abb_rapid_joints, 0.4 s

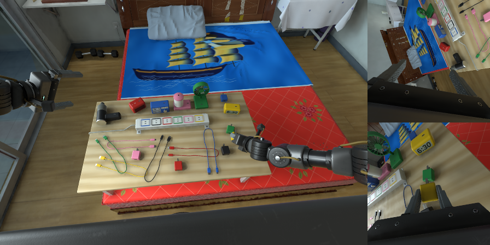R joints 34 46 -91 88 12 -36 -75, 523 -308 831, 68 10 -72, -22 -92 -33, 37. L joints 70 71 -80 117 -33 -14 -16, 573 328 1172, 66 -43 -62, -35 55 -76, 110. Torso joints 931. Base. Head -5 57. Camera 120 -6 1613, 55 -5 -84, -9 -100 0
T_ROB_R: MoveAbsJ [34.2,46.3,-90.5,88.3,11.8,-35.5,-74.7], vmax, fine, tool0;
T_ROB_R: g_MoveTo 37.3;
T_ROB_L: MoveAbsJ [70.4,71.3,-79.6,116.8,-32.6,-14.3,-16.2], vmax, fine, tool0;
T_ROB_L: g_MoveTo 110.0;
Set_torso [930.7];
Set_base [0.0,0.0,0.0];
Set_head [-5.2,56.8];

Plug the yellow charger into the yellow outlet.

T_ROB_R: MoveAbsJ [29.7,42.3,-78.3,90.6,7.9,-41.9,-48.4], vmax, fine, tool0;
T_ROB_R: g_MoveTo 26.6;
Set_base [0.1,0.0,0.0];
